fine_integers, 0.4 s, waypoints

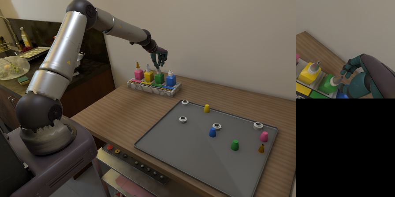R 773 124 151, 7 -1 -100, 100 5 7, 19, tips 14 30 124, 24 64 125, 6 64 125, -10 43 56, -22 41 51. Base. Camera -98 -552 627, 63 57 -53, 62 -78 -11
77285,12361,15054,21297,22356,619,1879,1393,3042,12428,2440,6445,12520,624,6396,12518,-965,4286,5632,-2187,4143,5122,0,0,0

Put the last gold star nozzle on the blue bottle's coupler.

72435,-1352,15046,21991,21640,603,2851,1478,2445,12428,2340,6845,12520,622,6886,12520,-958,4081,6477,-2179,4030,5724,-15,-21,0
